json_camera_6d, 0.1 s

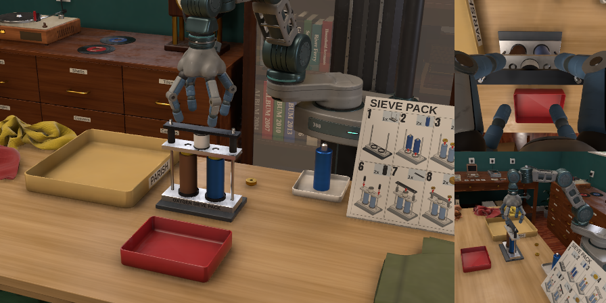R -60 -93 1564, -1 92 39, 43 36 -83, 94, tips 0 -57 157, 57 0 158, 0 57 157, -57 0 157. Base. Camera 777, 1 -92 -39
{"arm": {"position": [-0.060, -0.093, 1.564], "rotation": [0.902, -0.160, 0.400, 0.431, 0.359, -0.828], "gripper": 0.094, "thumb": [0.000, -0.057, 0.157], "index": [0.057, 0.000, 0.158], "middle": [0.000, 0.057, 0.157], "ring": [-0.057, 0.000, 0.157]}, "base": [0.000, 0.000, 0.000]}

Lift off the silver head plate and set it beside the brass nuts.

{"arm": {"position": [-0.060, -0.089, 1.566], "rotation": [0.902, -0.160, 0.401, 0.431, 0.358, -0.828], "gripper": 0.095, "thumb": [0.000, -0.057, 0.157], "index": [0.057, 0.000, 0.157], "middle": [0.000, 0.057, 0.157], "ring": [-0.057, 0.000, 0.157]}, "base": [0.000, 0.000, 0.000]}
